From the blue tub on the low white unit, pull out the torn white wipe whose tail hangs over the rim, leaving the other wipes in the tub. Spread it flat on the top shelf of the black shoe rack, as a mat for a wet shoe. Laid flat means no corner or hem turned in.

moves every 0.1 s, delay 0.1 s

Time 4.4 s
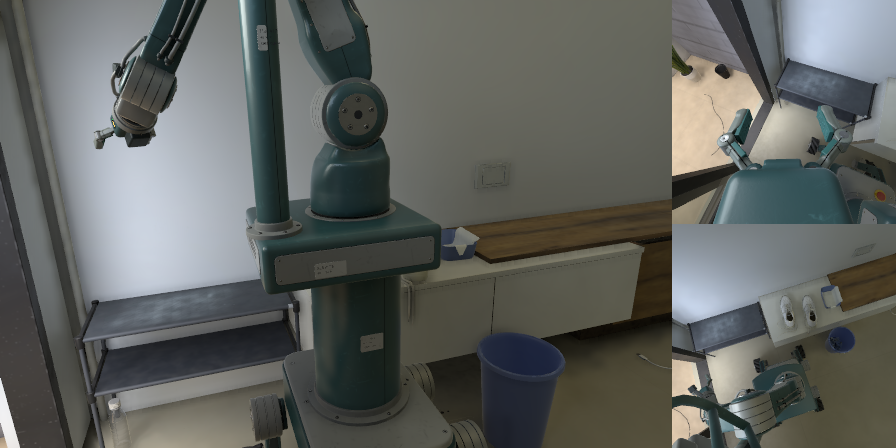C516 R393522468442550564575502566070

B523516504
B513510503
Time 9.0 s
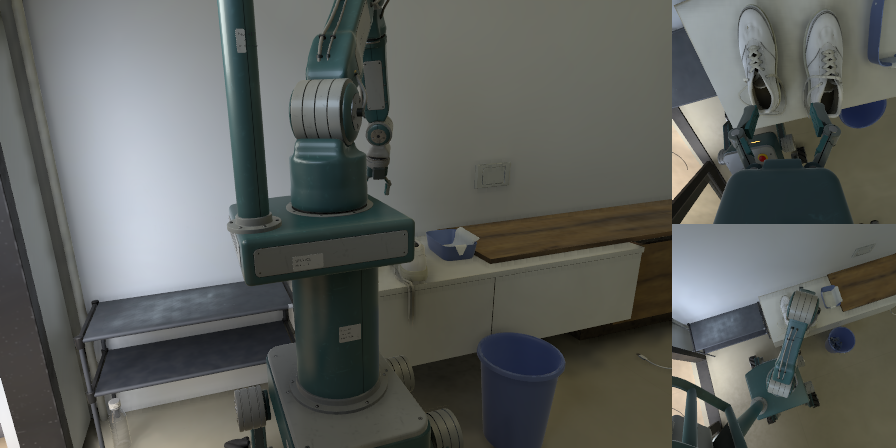C516 R530577581495593535600503507054

R549517509504501503500
R549518508505501502500
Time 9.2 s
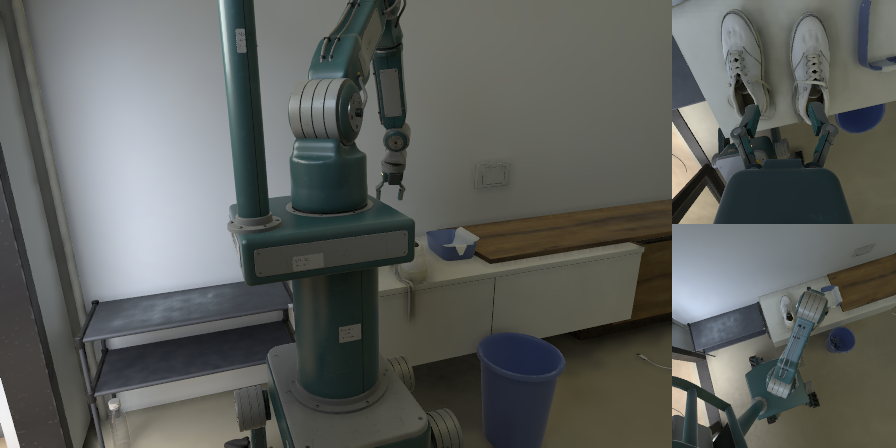C516 R541582582492592538600506507053

R548519508505500502500
R548520507506499502500
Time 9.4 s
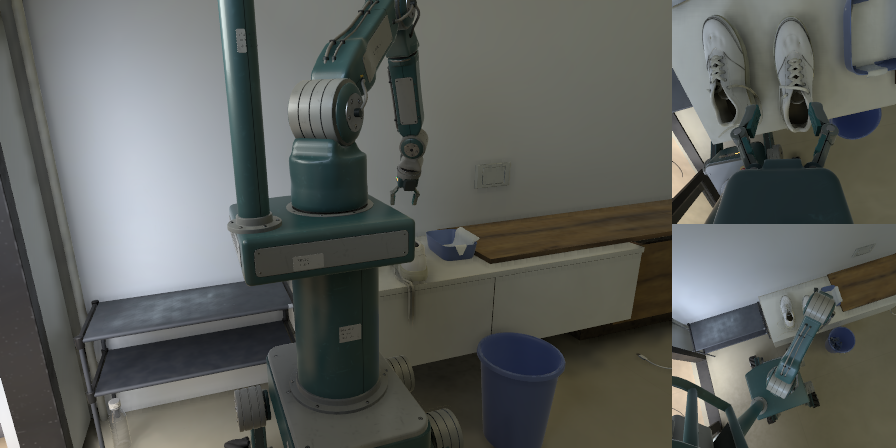C516 R551586584491591541600507507053

R547521506507498501500
R547522505507498501500
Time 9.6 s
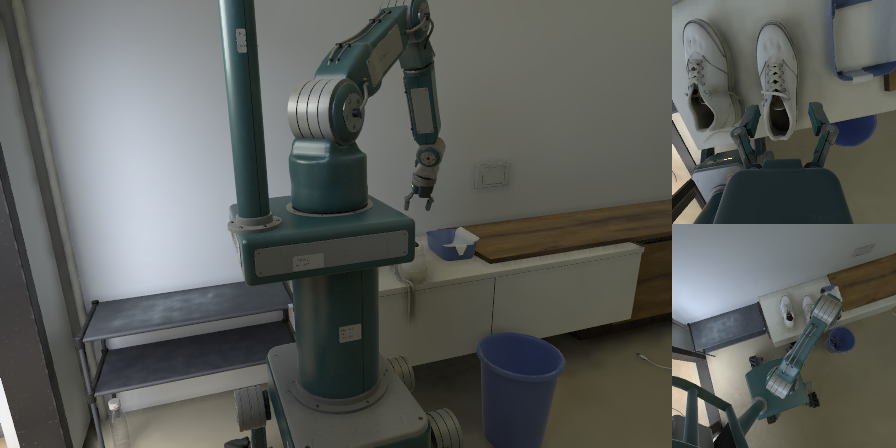C516 R562591585489588545599508509053

R546523505507497500497
R545525503508496499500
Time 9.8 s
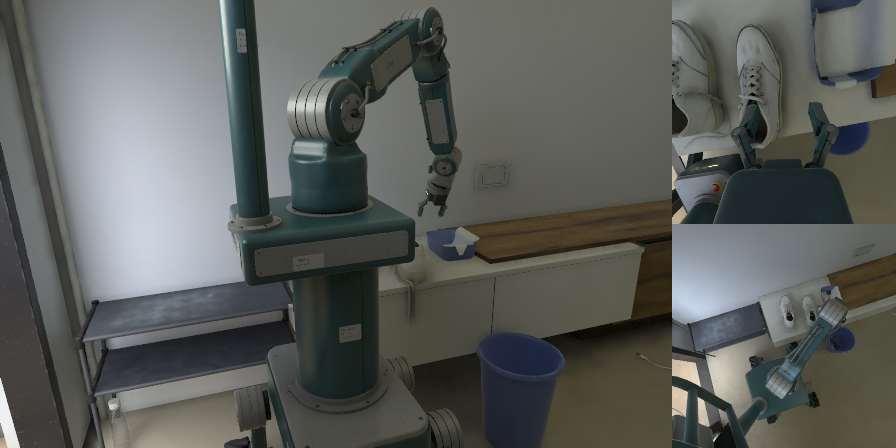C516 R570596586488587548599508510053

R544526502509496499500
R541526501509496498500
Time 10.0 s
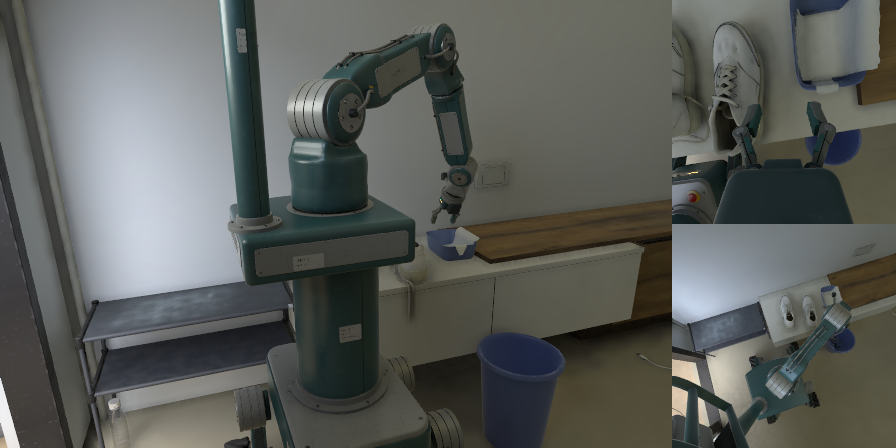C516 R579602587487584553599507514050

R536524501509495497500
R528520500508496497500
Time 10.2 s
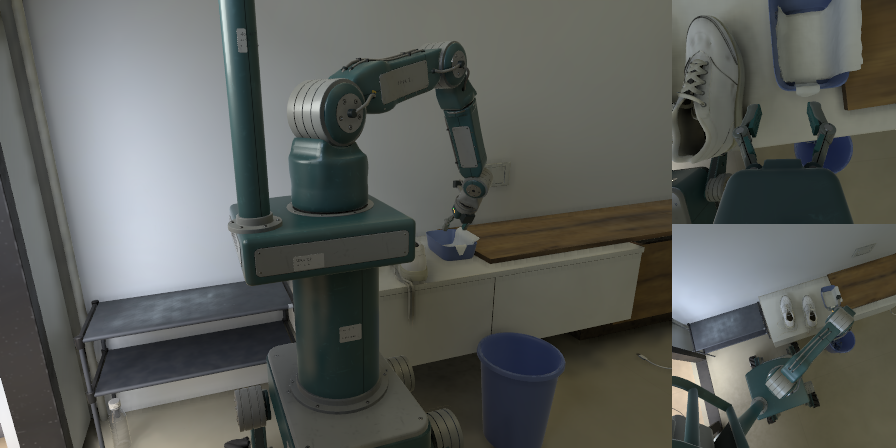C516 R588608587486580558598504518050

R519514499506498498500
R509506499503499499500
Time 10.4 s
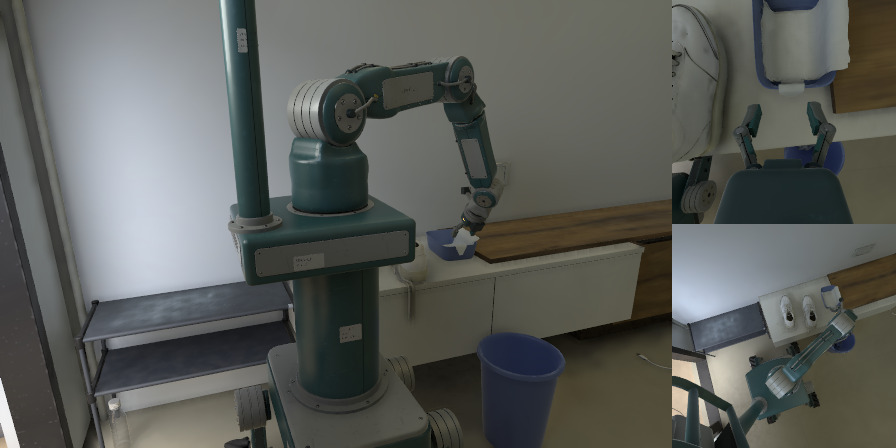C516 R594612587486577562598501521050

hold
hold
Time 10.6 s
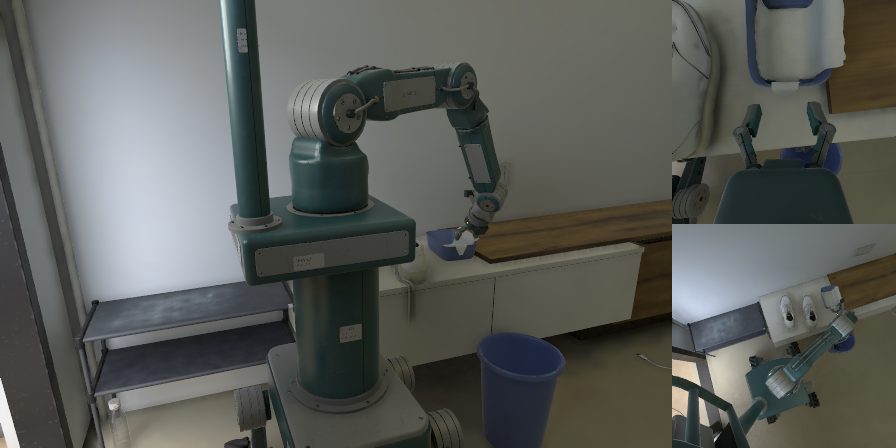C516 R595613586486577563598501521050

R499498500
R499499500
R498508503
